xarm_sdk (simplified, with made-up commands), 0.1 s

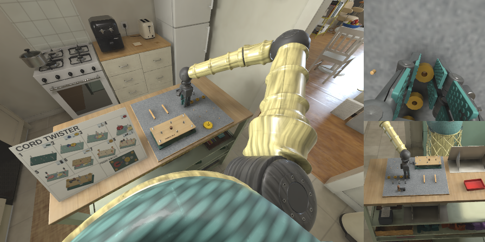R 687 -497 935, 0 0 -100, 100 -10 0, 23. Base. Head -36 50. Camera 113 -47 1593, 52 -38 -76, -59 -81 0
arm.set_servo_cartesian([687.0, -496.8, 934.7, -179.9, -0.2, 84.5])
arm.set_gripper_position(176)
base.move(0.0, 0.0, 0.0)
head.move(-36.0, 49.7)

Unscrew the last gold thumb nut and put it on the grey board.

arm.set_servo_cartesian([686.3, -496.9, 933.8, -179.8, -0.2, 84.5])
arm.set_gripper_position(0)
